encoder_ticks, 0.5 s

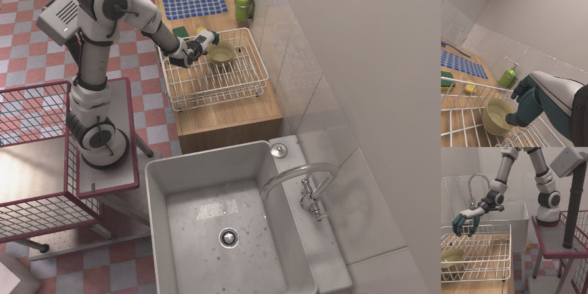R joints -29 21 2 134 -24 -43 9, 729 251 420, 34 36 -87, 57 66 49, 35, tips 15 21 124, 21 72 125, 3 72 125, -12 73 122. Camera 567 -695 1327, 11 46 -88, 98 -21 1
1722,2289,2066,3571,1773,1562,2152,35,15,21,124,21,72,125,3,72,125,-12,73,122

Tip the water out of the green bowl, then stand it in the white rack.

1766,2146,2107,3536,1648,1718,2300,44,15,17,124,21,76,125,4,76,125,-12,77,122
